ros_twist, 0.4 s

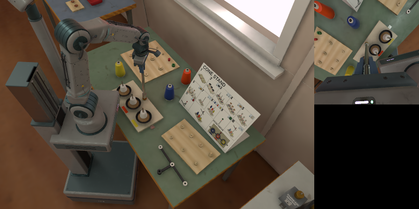R 310 257 288, -1 1 -100, -21 -98 -1, 15. Base. Camera 444 -636 1236, -4 58 -82, 100 6 0

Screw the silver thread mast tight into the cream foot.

twist: {linear: {x: 0.001, y: -0.001, z: -0.024}, angular: {x: 0.00, y: 0.00, z: 0.00}}
gripper: {position: 0.000}
cmd_vel: {linear: {x: 0.000, y: 0.000}, angular: {z: 0.000}}
